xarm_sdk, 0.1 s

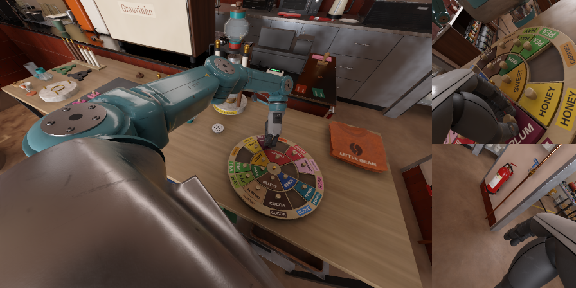R 328 -460 202, 0 0 -100, 94 -34 0, 96, tips 15 -12 123, 21 106 124, 4 106 125. L 528 232 44, 0 0 -100, 64 77 0, 7, tips 15 -36 124, 23 -58 125, 6 -58 125. Base. Head 52 52. Camera 112 59 524, 39 49 -78, 78 -62 0
right.set_servo_cartesian([327.6, -459.5, 202.4, -179.9, 0.1, 70.0])
right.set_gripper_position(850)
right.move_thumb(15.0, -12.0, 123.1)
right.move_index(21.2, 105.6, 124.2)
right.move_middle(4.1, 106.3, 125.3)
left.set_servo_cartesian([528.1, 231.6, 44.3, 180.0, 0.2, 140.4])
left.set_gripper_position(62)
left.move_thumb(14.8, -35.6, 124.1)
left.move_index(23.4, -57.6, 125.2)
left.move_middle(6.0, -57.7, 124.9)
base.move(0.0, 0.0, 0.0)
head.move(51.7, 51.6)

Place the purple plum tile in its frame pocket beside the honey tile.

right.set_servo_cartesian([327.6, -459.6, 202.3, -179.9, 0.1, 70.0])
left.set_servo_cartesian([528.0, 231.7, 39.9, 179.9, 0.2, 140.4])
left.set_gripper_position(0)
left.move_thumb(15.7, -41.7, 122.6)
left.move_index(22.5, -53.8, 124.0)
left.move_middle(6.0, -55.0, 123.8)
